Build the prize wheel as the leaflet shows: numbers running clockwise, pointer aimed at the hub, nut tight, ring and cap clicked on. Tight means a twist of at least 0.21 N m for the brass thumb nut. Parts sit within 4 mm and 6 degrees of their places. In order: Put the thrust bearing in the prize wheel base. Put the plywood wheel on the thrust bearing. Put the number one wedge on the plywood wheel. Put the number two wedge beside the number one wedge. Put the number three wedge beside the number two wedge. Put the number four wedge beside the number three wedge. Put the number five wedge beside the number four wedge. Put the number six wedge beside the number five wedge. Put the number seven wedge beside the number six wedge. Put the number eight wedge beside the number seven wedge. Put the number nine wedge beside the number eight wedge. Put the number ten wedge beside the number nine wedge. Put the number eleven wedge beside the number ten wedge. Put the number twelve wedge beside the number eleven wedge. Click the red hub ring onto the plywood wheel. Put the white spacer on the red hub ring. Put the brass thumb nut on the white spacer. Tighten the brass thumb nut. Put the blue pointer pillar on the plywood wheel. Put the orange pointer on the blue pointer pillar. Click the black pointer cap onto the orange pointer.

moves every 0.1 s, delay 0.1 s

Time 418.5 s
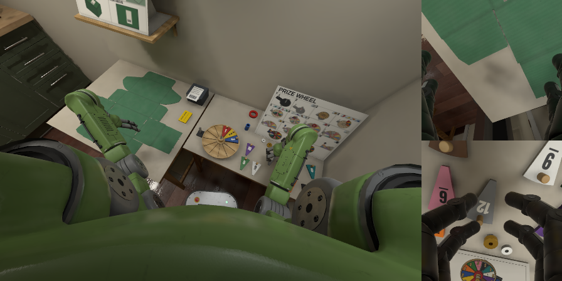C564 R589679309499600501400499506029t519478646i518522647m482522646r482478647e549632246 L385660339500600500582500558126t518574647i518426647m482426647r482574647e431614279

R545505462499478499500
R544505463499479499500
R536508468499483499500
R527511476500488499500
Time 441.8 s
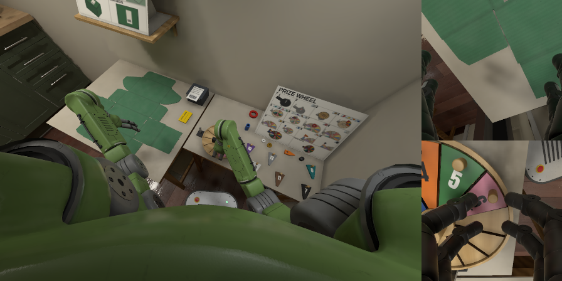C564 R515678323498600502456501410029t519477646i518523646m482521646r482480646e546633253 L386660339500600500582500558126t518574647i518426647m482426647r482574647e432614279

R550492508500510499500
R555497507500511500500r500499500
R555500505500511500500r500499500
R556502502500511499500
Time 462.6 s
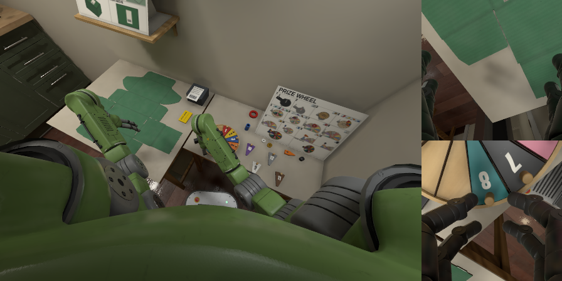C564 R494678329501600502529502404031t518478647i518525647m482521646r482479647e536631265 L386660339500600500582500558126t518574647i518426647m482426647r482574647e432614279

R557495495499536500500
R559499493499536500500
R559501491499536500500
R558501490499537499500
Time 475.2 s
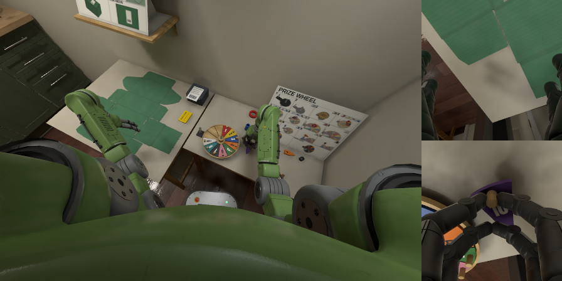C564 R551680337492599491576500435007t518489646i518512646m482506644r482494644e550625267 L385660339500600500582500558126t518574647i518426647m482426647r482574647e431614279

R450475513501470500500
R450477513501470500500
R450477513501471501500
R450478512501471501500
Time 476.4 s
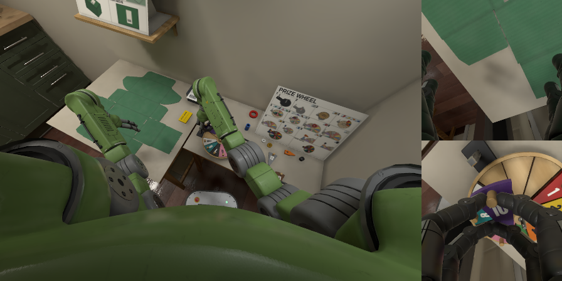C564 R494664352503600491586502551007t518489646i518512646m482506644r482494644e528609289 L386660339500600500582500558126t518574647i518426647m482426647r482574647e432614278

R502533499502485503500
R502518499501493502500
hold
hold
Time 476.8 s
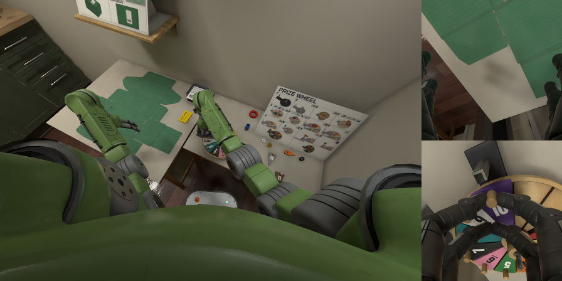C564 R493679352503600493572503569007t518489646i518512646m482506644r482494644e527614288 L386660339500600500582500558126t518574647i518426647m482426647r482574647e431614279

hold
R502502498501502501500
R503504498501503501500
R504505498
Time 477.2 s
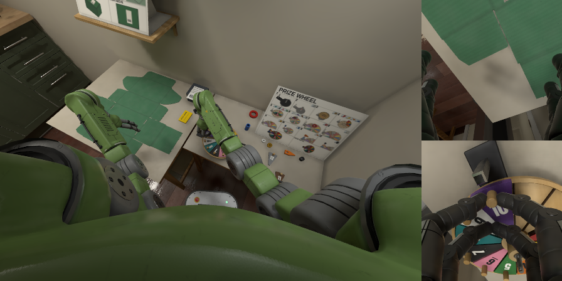C564 R494679351502600493573503568007t518489646i518512646m482506644r482494644e528616287 L386660339500600500582500558126t518574647i518426647m482426647r482574647e432614278

R505504498
R506504497
R507503496500500499500
R505502497499500497500
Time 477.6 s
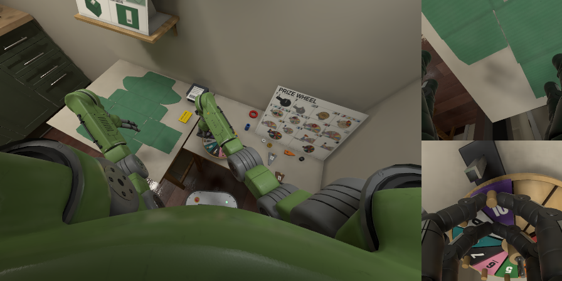C564 R495681351502600493574503567007t518489646i518512646m482506644r482494644e529617286 L386660339500600500582500558126t518574647i518426647m482426647r482574647e432614279

R502501498498500496500
R500502500497500495500
R499503500497500494500
R499502500
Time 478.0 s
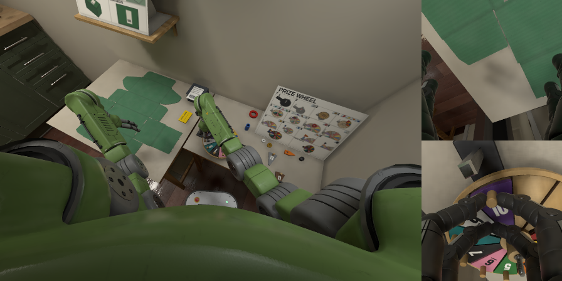C564 R496682351507599491574501567007t518489646i518512646m482506644r482494644e527615288 L386660339500600500582500558126t518574647i518426647m482426647r482574647e432614279

hold
hold
hold
hold
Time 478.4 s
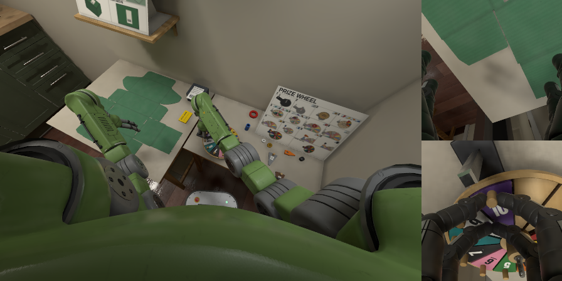C564 R496683351510599489574500567007t518489646i518512646m482506644r482494644e526614289 L386660339500600500582500558126t518574647i518426647m482426647r482574647e432614278

R501500499t500509497i500489496m500493497r500508497
Rt500503499i500496499m500497499r500503499
R501500499t500499500i500501500m500501500r500499500
Rt500498500m500501500
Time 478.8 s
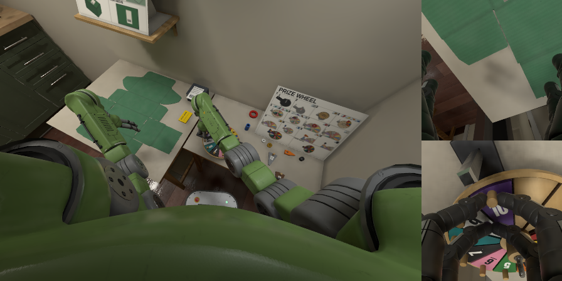C564 R496683351510599489574500567007t518489646i518513646m482506644r482494644e526614289 L386660339500600500582500558126t518574647i518426647m482426647r482574647e432614279

Rt500498500i500501500m500502500r500498500
Rt500498500i500502500m500502500r500498500
Rt500494500i500506500m500508501r500493501
R501492499500504500500t500489500i500509500m500512501r500489501
R502480499500509500500t500489500m500511501r500489501
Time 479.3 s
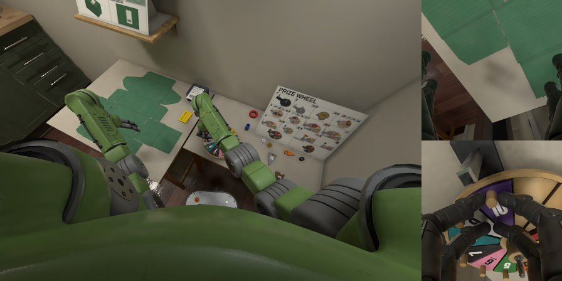C564 R496683351510599489574500567018t518483646i518517646m482512645r482488645e526614289 L386660339500600500582500558126t518574647i518426647m482426647r482574647e432614279

R509469496501519500500t500495500m500508501r500492501
R520465492501532501500t500501500i500501500
R533472487501540501500r500497501
R543484483501543501500
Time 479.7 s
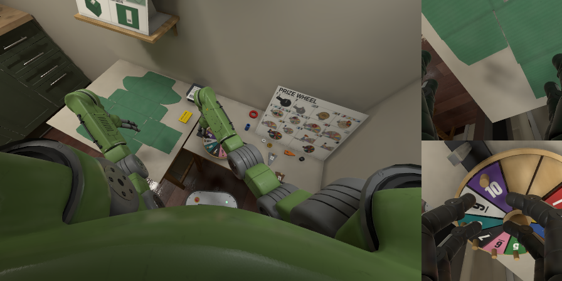C564 R500673349507599488589499545031t518476646i518523646m482521646r482479646e530613287 L386660338500600500582500558126t518574647i518426647m482426647r482574647e432614278

R547496480501543500500
R548501480501543499500
R547504479500544499500
R547505478500544499500
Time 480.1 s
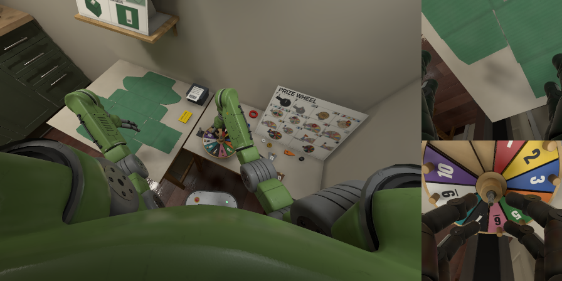C564 R517669342498599490599500486029t518478646i518523646m482522646r482478646e540618276 L386660339500600500582500558126t518574647i518426647m482426647r482574647e431614279

R547505477501543499500
R547505477501543498500
R547505477500543498500
R546505476500543498500
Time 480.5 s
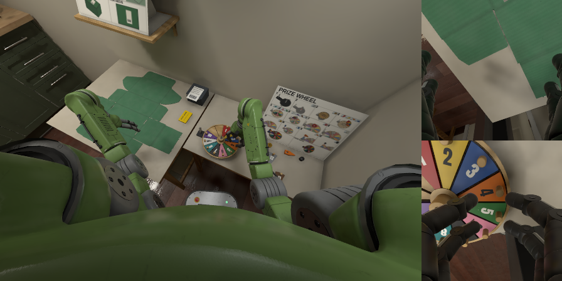C564 R536671334493600494572501431029t518478646i518523646m482522646r482478646e548625262 L386660339500600500582500558126t518574647i518426647m482426647r482574647e431614279

R546506475500543498500
R545506475500544497500
R545505475500544497500
R544505474499543497500
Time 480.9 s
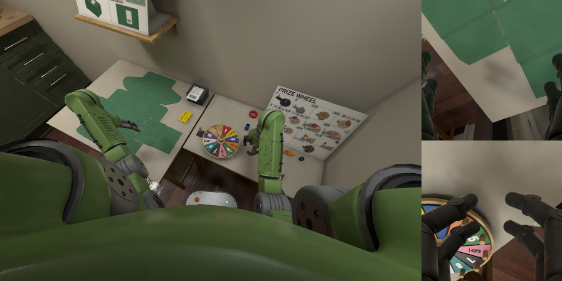C564 R556673323494600500511500401029t518478646i518523646m482522646r482478646e550629248 L385660339500600500582500558126t518574647i518426647m482426647r482574647e431614279

R544505473499543498500
R544505472499543498500
R543505472498543497500
R543505472498543497500
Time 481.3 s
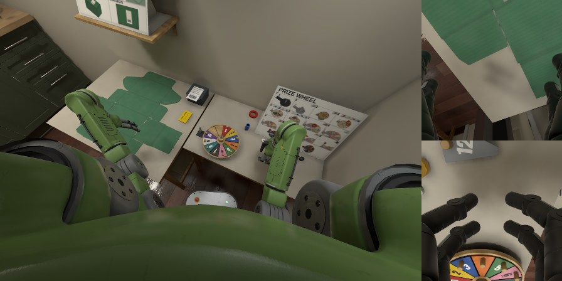C564 R572674314496600502459500409029t518478646i518523646m482522646r482478646e548631243 L385660339500600500582500558126t518574647i518426647m482426647r482574647e431614279

R542507472498543498500
R541511472498543498500
R533515477498536498500
R522519485498527499500
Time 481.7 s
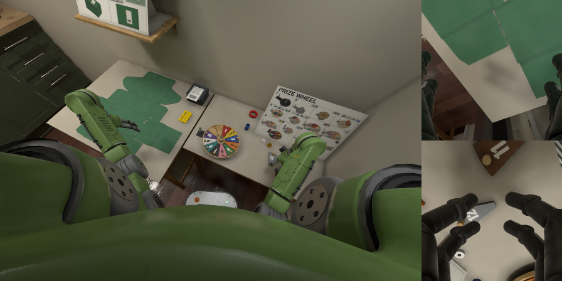C564 R591678302499600501411500455029t518478646i518523646m482522646r482478646e546634242 L386660339500600500582500558126t518574647i518426647m482426647r482574647e431614279

R511516492499516499500
hold
hold
hold
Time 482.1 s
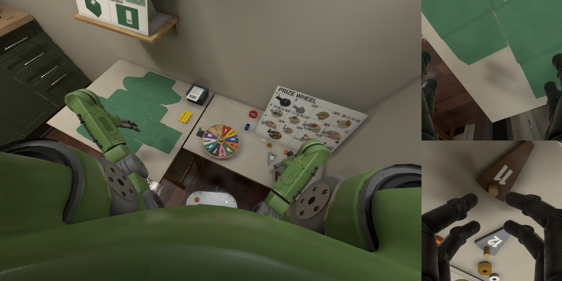C564 R595683299500600500404500473029t518478646i518523646m482522646r482478646e545635242 L385660339500600500582500558126t518574647i518426647m482426647r482574647e431614279

R500500499
hold
R500502499t500503500i500497500m500498500r500503500
R499509499t500504500i500496500m500496500r500505500
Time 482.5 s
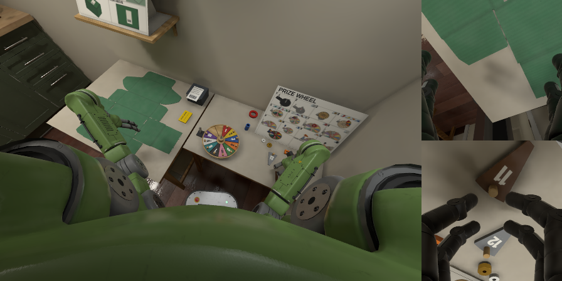C564 R595684299500600500404500473027t518479646i518522646m482521646r482478647e545635241 L385660339500600500582500558126t518574647i518426647m482426647r482574647e431614279

R499515499t500504500i500496500
R499516499t500504500i500496500m500496500r500505500
R500513499t500504500i500496500m500496500r500505500
R500507499t500504500i500496500m500496500r500505500
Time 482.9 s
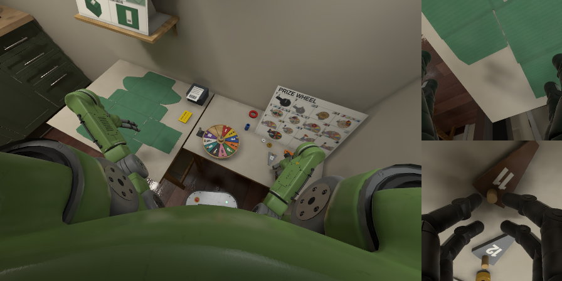C564 R594689299500600500404500473018t518483646i518518646m482517646r482483647e545636241 L385660339500600500582500558126t518574647i518426647m482426647r482574647e431614279

Rt500504500i500496500m500496500r500505500
R500500499t500504500i500496500m500496500r500505500
Rt500504500i500496500m500496500
Rt501500500i500499500m500500501r500501500
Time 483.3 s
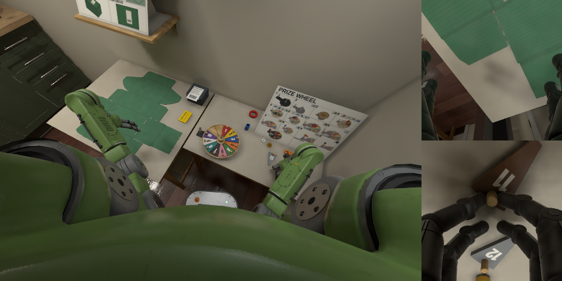C564 R594690299500600500404500473009t518488647i518514647m482512646r482490647e545637240 L385660339500600500582500558126t518574647i518426647m482426647r482574647e431614279

Rt500504498i500493497m500495498r500506497
Rt500508496i500487494m500489495r500512494
Rt500511495i500484493m500486493r500514493
hold
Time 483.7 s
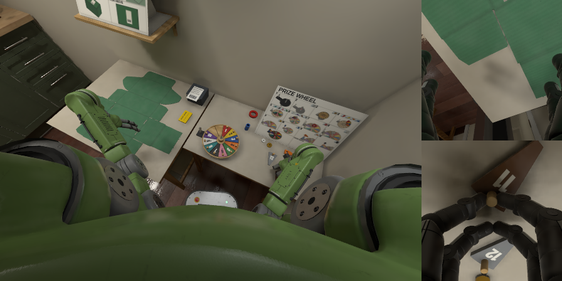C564 R594690299500600500404500473007t518489646i518512646m482507644r482495644e545637240 L385660339500600500582500558126t518574647i518426647m482426647r482574647e431614279

Rt500511496
R499497500
R494489503500498500500
R486481509500496500500
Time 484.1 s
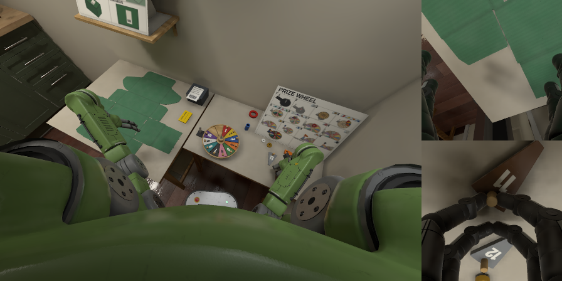C564 R594689299500600500404500473007t518489646i518512646m482507644r482496644e545637240 L385660339500600500582500558126t518574647i518426647m482426647r482574647e431614279

R473480518500492500500
R462483525501490500500
R457486529501488500500
R456487530501488501500
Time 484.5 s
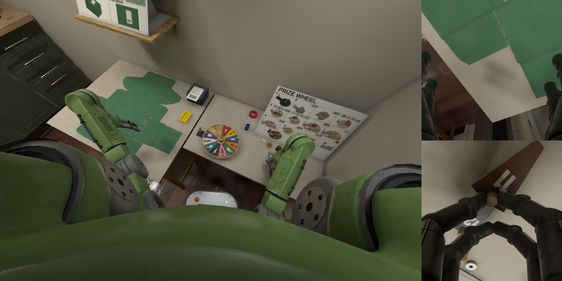C564 R579681309502600501409502460007t518489646i518512646m482507644r482496644e547635241 L386660339500600500582500558126t518574647i518426647m482426647r482574647e431614279

R455487530501487501500
R455488530502487501500
R455488530502488501500
R455488530501488501500
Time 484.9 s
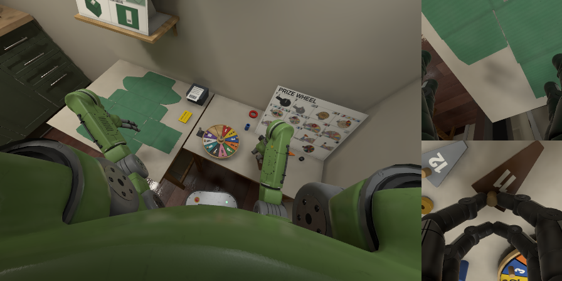C564 R561676322501600502417502444007t518489646i518512646m482507644r482496644e549635247 L386660339500600500582500558126t518574647i518426647m482426647r482574647e431614279

R455488530501487501500
R455487530502487501500
R456487530502488501500
R456487530501488502500
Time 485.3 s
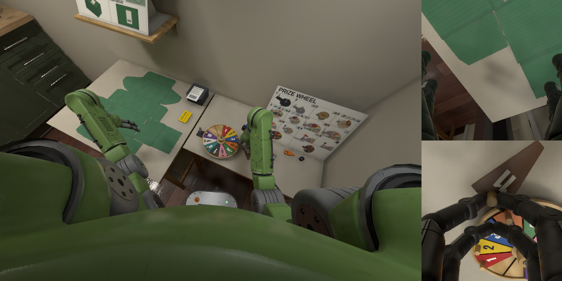C564 R542671334501600504428503430007t518489646i518512646m482507644r482496644e548633259 L386660339500600500582500558126t518574647i518426647m482426647r482574647e431614279

R456487530501488502500
R455487531502487501500
R455487531502487501500
R456487530502488501500
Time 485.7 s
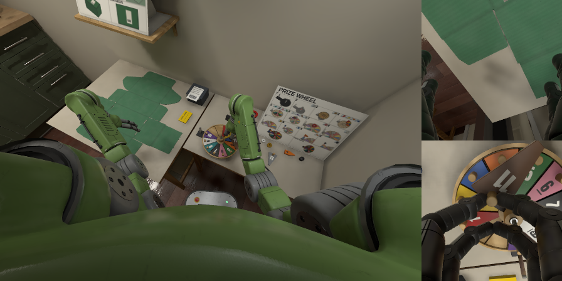C564 R524667347500600505442504419007t518489646i518512646m482507644r482496644e542629273 L386660339500600500582500558126t518574647i518426647m482426647r482574647e431614279

R456486530502488501500
R456488530502487501500
R456494530501487502500
R459504529501488502500
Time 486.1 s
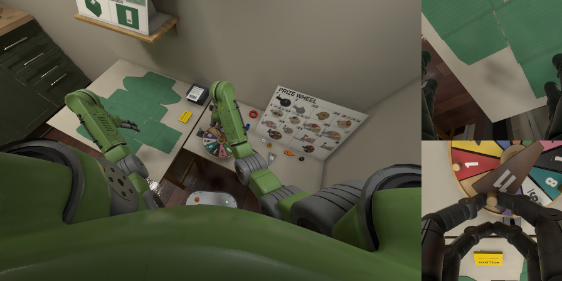C564 R505663360498600505457504410007t518489646i518512646m482507644r482496644e533622287 L386660339500600500582500558126t518574647i518426647m482426647r482574647e432614279

R469522522502488501500
R481536513502489501500
R493538505502491502500
R499528501502494502500
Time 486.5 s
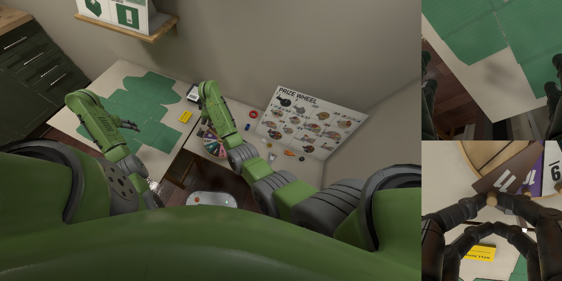C564 R496675366497600506471504404007t518489646i518512646m482507644r482496644e529621292 L386660338500600500582500558126t518574647i518426647m482426647r482574647e432614278

R502516499
hold
hold
hold
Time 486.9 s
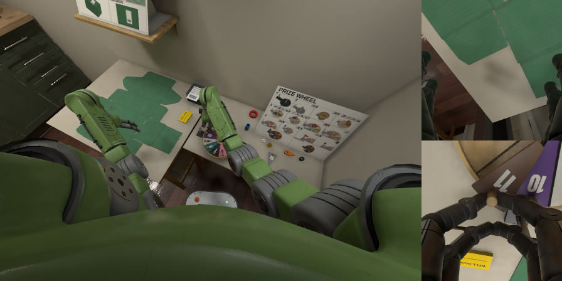C564 R496679367496600507474505404007t518489646i518512646m482507644r482496644e529623292 L386660339500600500582500558126t518574647i518426647m482426647r482574647e432614279

R501501498501497500500
R501503498501494501500
R502504497t500511495i501485494
R503504497i501485494
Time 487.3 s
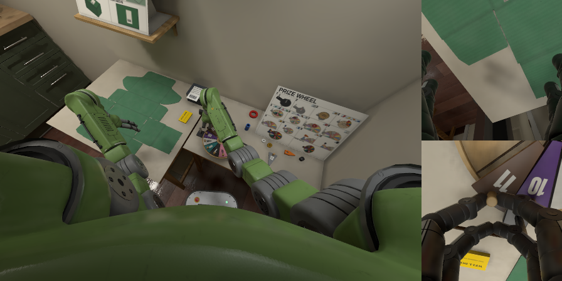C564 R496680366495600507479506402007t518489646i518512646m482507644r482496644e530623291 L386660338500600500582500558126t518574647i518426647m482426647r482574647e432614278

R504504495500500499500i501485494
R505503493499500499500i501485494
R503502494498500498500i501485494
R502503497496500498500i501485494
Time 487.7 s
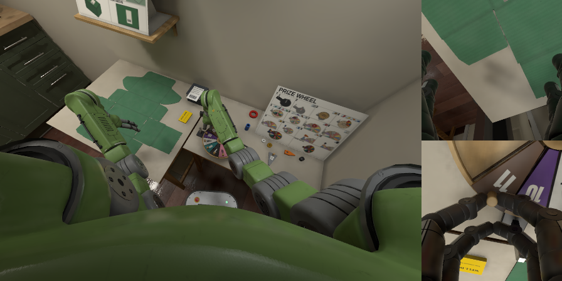C564 R497682364496600506479505402007t518490646i518512646m482507644r482496644e530624290 L386660339500600500582500558126t518574647i518426647m482426647r482574647e432614279

R500504500495500497500i501485494
R500505501495500496500i502485494
R500503500496500497500i502485494
Ri502485494
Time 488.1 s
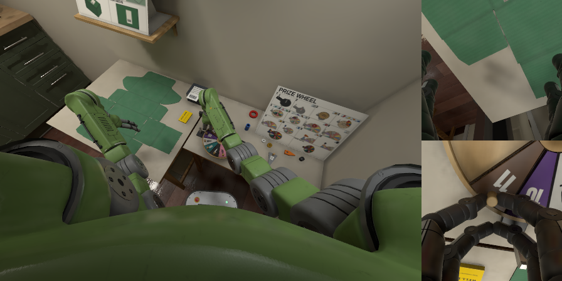C564 R497684364501600499479499402007t518490646i518512646m482507644r482496644e528621294 L386660338500600500582500558126t518574647i518426647m482426647r482574647e432614278

Ri502485494
Ri502485494
Ri502485494
Ri502485494
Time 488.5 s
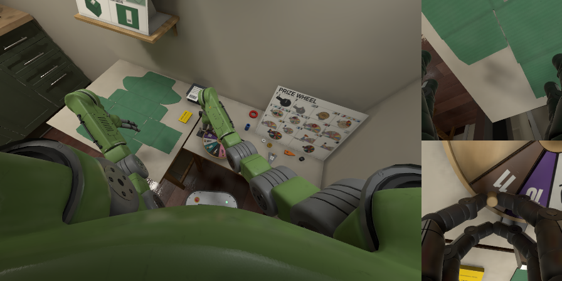C564 R497684364501600499479499402007t518490646i518512646m482507644r482496644e528621294 L386660338500600500582500558126t518574647i518426647m482426647r482574647e432614278

Rt500505498i501492497m500495498r500505498
R501500499t500499500i500499500m500499500r500501500
Ri500501500m500501500r500499500
R501500499t500499500i500502500m500501500r500498500
Rt500499500i500502500m500502500r500498500
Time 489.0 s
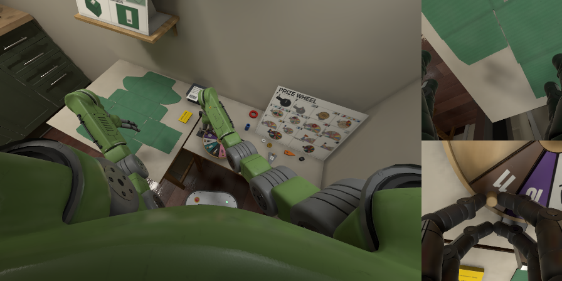C564 R497684365501600499479499402010t518488646i518514647m482509645r482494644e528621294 L386660339500600500582500558126t518574647i518426647m482426647r482574647e432614278

Rt500497500i500503500m500503500r500497500
Rt500491500i500508500m500510501r500489501
Ri500507500m500511501r500487502
Rt500494500m500509501r500489502
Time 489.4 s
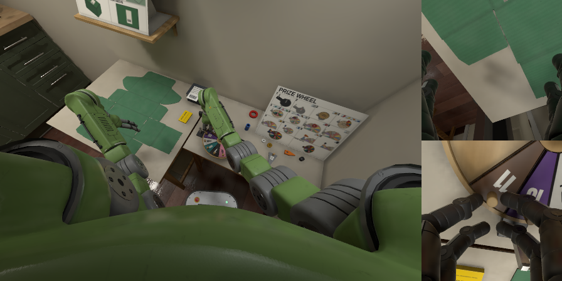C564 R497684364501600499479499402021t518482647i518519647m482515645r482487645e528621294 L386660338500600500582500558126t518574647i518426647m482426647r482574647e432614278

Rm500505501r500493501
R500498499m500503501
hold
hold
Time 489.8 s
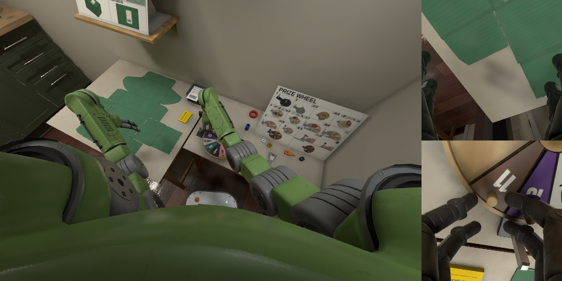C564 R497684365501600499479499402028t518478647i518522647m482522647r482478646e528620294 L386660338500600500582500558126t518574647i518426647m482426647r482574647e432614278

hold
R502486498500503500500
R506474497501508500500
R521470491501519500500
R537476484500529500500
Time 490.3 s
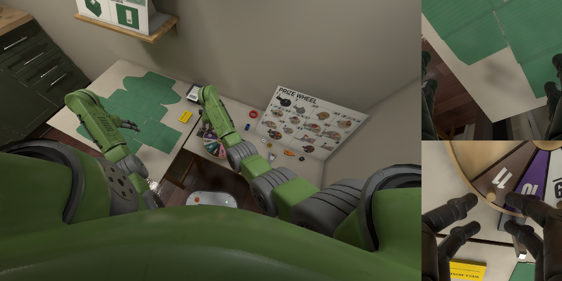C564 R498677364501600500472500404028t518478647i518522647m482522647r482478646e530621292 L386660338500600500582500558126t518574647i518426647m482426647r482574647e432614278

R548486480499534500500
R553495479499535500500
R554501479499535500500
R554503479499535500500
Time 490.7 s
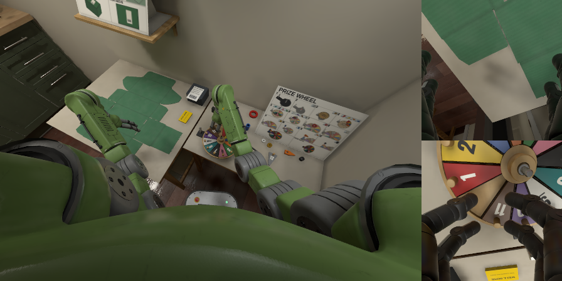C564 R517672356499600500431499428028t518478647i518522647m482522647r482478646e540627283 L386660339500600500582500558126t518574647i518426647m482426647r482574647e431614279

R554503479499535499500
R553503478500535499500
R554503478500536499500
R554503478499535499500
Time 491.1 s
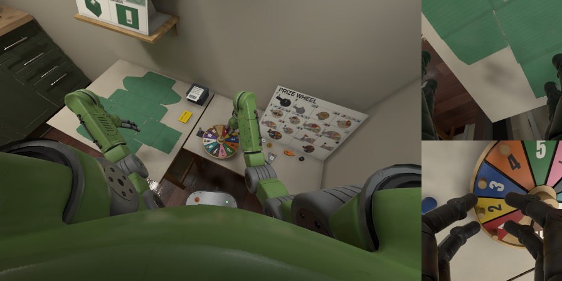C564 R536673349499600500407499463028t518478647i518522647m482522647r482478646e546631275 L386660339500600500582500558126t518574647i518426647m482426647r482574647e431614279

R554503478499535499500
R554504478499535499500
R554504478500535499500
R554503478500536499500
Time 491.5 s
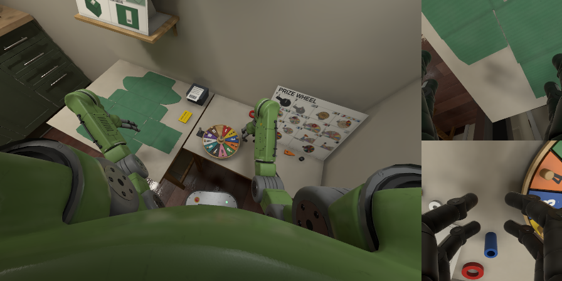C564 R560675339499600500402499518028t518478647i518522647m482522647r482478646e552635265 L385660339500600500582500558126t518574647i518426647m482426647r482574647e431614279

R553503478499536499500
R553504478499535500500
R552507479500534499500
R549509480500532499500
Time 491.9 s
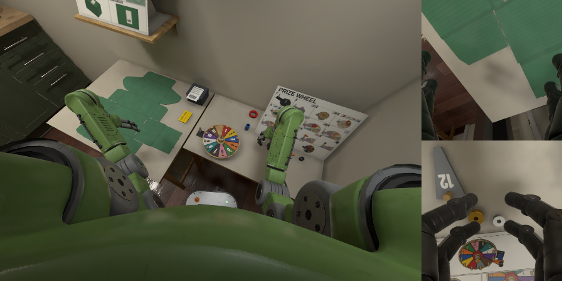C564 R579676331499600500419499559028t518478647i518522647m482522647r482478646e555636262 L385660339500600500582500558126t518574647i518426647m482426647r482574647e431614279

R536515485499526499500
R522518491499518499500
R509513496500509499500
hold
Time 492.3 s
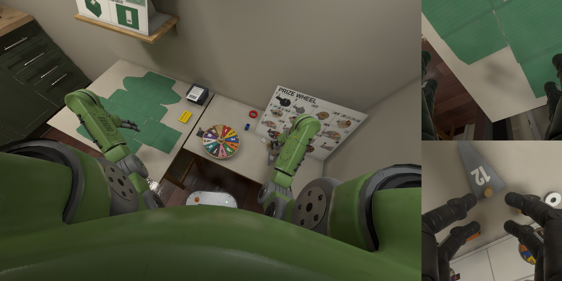C564 R594683325499600500447500585028t518478647i518522647m482522647r482478646e558638260 L385660339500600500582500558126t518574647i518426647m482426647r482574647e431614279

hold
hold
hold
R489499503500484500500
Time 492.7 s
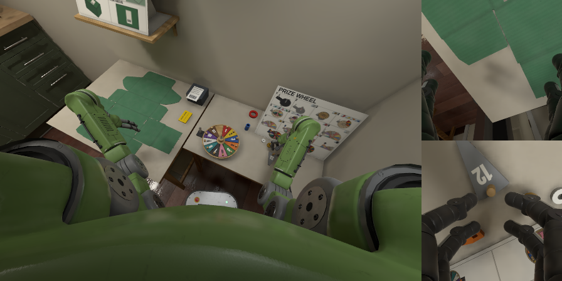C564 R595683325500600500448500586028t518478647i518522647m482522647r482478646e558638260 L385660339500600500582500558126t518574647i518426647m482426647r482574647e431614279

R478497507500468500500
R472496509500459500500
R471496509500457500500
R470496509500456500500
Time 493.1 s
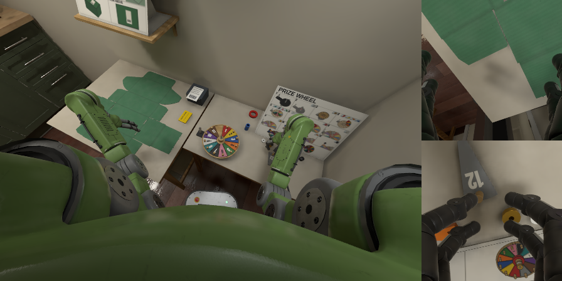C564 R586682329500600500416500555028t518478647i518522647m482522647r482478646e555637260 L385660339500600500582500558126t518574647i518426647m482426647r482574647e431614279

R470496510500456500500
R470496510500457501500
R470496510500456501500
R470495510500456501500
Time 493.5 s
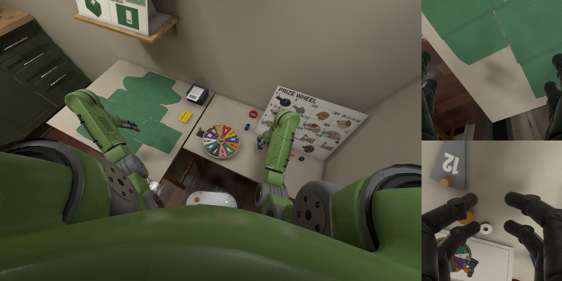C564 R573680333500600500400500495028t518478647i518522647m482522647r482478646e553636261 L385660339500600500582500558126t518574647i518426647m482426647r482574647e431614279

R470495509500456501500
R470496509500456501500
R470496510501456501500
R471495510501456501500
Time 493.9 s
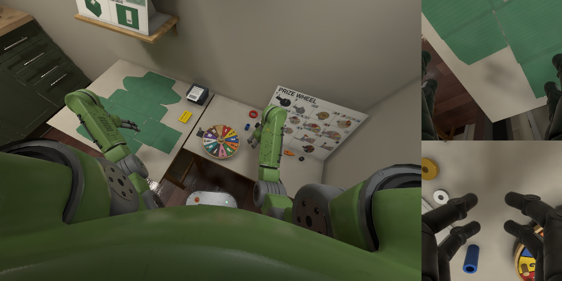C564 R561679337500600499423500436028t518478647i518522647m482522647r482478646e551634264 L386660339500600500582500558126t518574647i518426647m482426647r482574647e431614279

R471495510501456500500
R470496510500456500500
R470496510500456500500
R470495509500456501500
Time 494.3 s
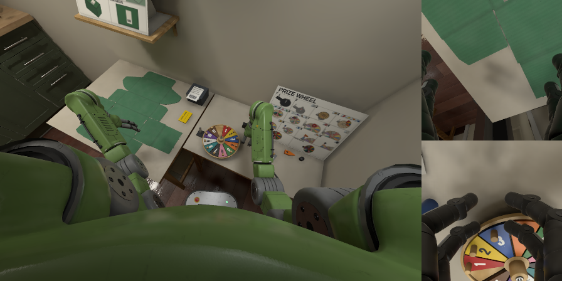C564 R548677342501600499476500403028t518478647i518522647m482522647r482478646e549631268 L386660339500600500582500558126t518574647i518426647m482426647r482574647e431614279

R470495509500456501500
R471495510501456501500
R471495510501456501500
R471495510500456501500
